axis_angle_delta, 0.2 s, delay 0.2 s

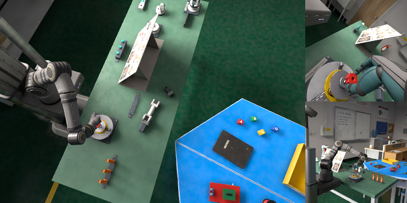R 415 -96 108, 0 1 -100, 16 99 1, 15, tips 13 19 104, 12 56 106, 5 38 53. Base. Camera 786 -223 1212, -10 30 -95, 95 30 0

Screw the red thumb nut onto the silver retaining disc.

position: 0.1 0.1 -1.3; rotation: 0.23 0.08 -0.97 2.0; gripper: 0.0; thumb: 0.0 0.9 -0.2; index: 0.1 -1.0 -0.2; middle: 0.0 0.0 0.0
base: 0.0 0.0 0.0
